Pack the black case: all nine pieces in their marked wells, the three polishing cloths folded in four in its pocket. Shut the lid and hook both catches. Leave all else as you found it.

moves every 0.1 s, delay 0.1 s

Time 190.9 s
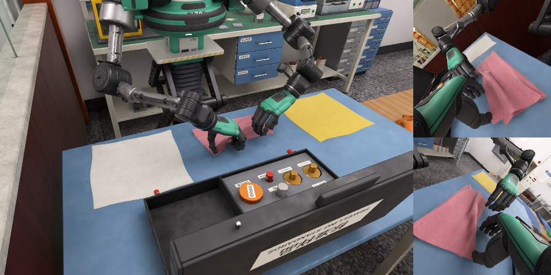C537 R515632412509599504589490544051t515514624i521580626m504580625r488579622l472582609e425593447 L549629433490599496590511543046t515484624i521423625m504423625r488422622l472420610e592579524

L500503503
L500504504
L500505503
L500506502
L500505501
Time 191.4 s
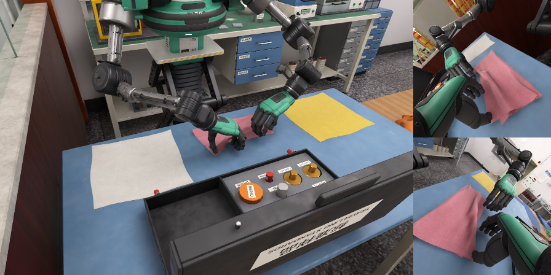C537 R515632412509600504589490544050t515514624i521580626m504580625r488579622l472582609e425593447 L549631435490599496590511543046t515484624i521423625m504423625r488422622l472420610e592579525

L500503500
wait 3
L500500500
L500501500
hold
L500502500
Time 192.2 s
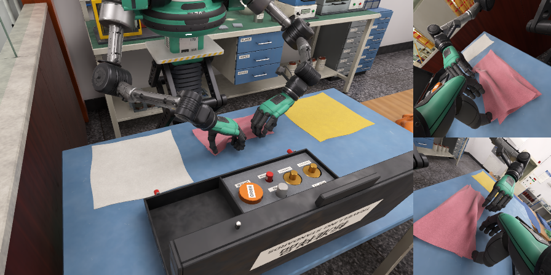C537 R515632412509600504589490544050t515514624i521580626m504580625r488579622l472582609e425593447 L549632435490599496590511543046t515484624i521423625m504423625r488422622l472420610e592579525

hold
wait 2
L502502498
Rt500498501 L504501497t499500500
L505501497
Rt501498500 L505501497
